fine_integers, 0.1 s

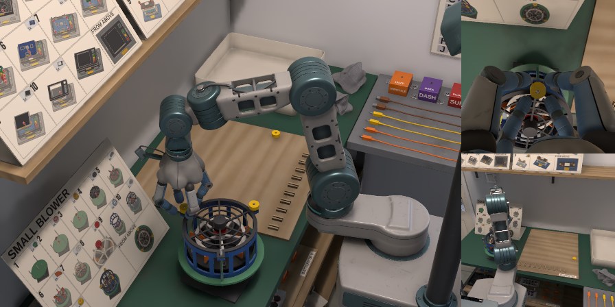R 537 168 1039, 0 -1 -100, -68 -73 1, 36, tips 0 -27 157, 27 0 157, 0 27 157, -28 0 157. Base. Camera -26 1258 2218, 29 -71 -64, -93 -36 -2
53680,16821,103919,29147,-11485,4,3581,0,-2735,15685,2741,0,15712,0,2746,15703,-2760,0,15693,0,0,0

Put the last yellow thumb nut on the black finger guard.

53558,16044,105408,29145,-11483,4,3579,0,-2699,15759,2641,0,15712,0,2646,15703,-2740,0,15775,0,3,2
